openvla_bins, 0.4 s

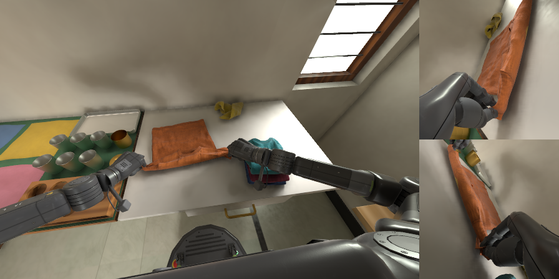R 98 69 624, -18 23 96, -83 -56 -2, 0, tips 13 46 123, 22 51 126, 2 50 127, -12 47 122, -27 49 109. L -286 111 586, -13 22 97, -57 78 -26, 0, tips 16 -40 125, 22 -53 127, 2 -49 125, -12 -47 122, -28 -49 110. Base. Head -8 48. Camera 1383, 1 -64 -77

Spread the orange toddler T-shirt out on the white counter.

129 139 120 110 132 113 0 128 128 128 128 128 128 128 128 128 128 128 128 128 128 128 129 131 126 112 135 133 0 128 128 128 128 128 128 128 128 128 128 128 128 128 128 128 128 128 128 128 128
